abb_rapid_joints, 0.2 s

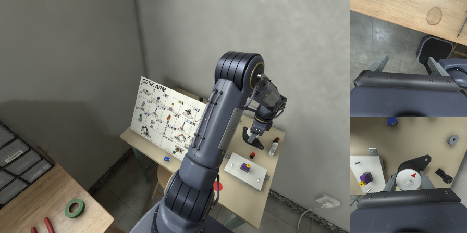R joints 83 23 -28 90 21 52 -123, -41 -650 82, 0 0 -100, 8 -100 0, 58. L joints -28 -34 -51 112 -45 85 -7, 190 470 234, 0 0 -100, 17 -99 0, 110. Torso joints 422. Base. Camera 14 -66 715, 38 -56 -74, -83 -56 0
T_ROB_R: MoveAbsJ [83.5,23.5,-27.8,89.5,21.3,51.6,-122.7], vmax, fine, tool0;
T_ROB_R: g_MoveTo 58.2;
T_ROB_L: MoveAbsJ [-28.4,-34.5,-50.6,112.4,-45.0,85.2,-6.9], vmax, fine, tool0;
T_ROB_L: g_MoveTo 110.0;
Set_torso [421.9];
Set_base [0.0,0.0,0.0];

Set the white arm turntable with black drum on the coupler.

T_ROB_R: MoveAbsJ [80.5,20.6,-32.3,93.8,22.4,51.2,-105.4], vmax, fine, tool0;
T_ROB_R: g_MoveTo 48.4;
Set_base [0.1,0.0,0.0];
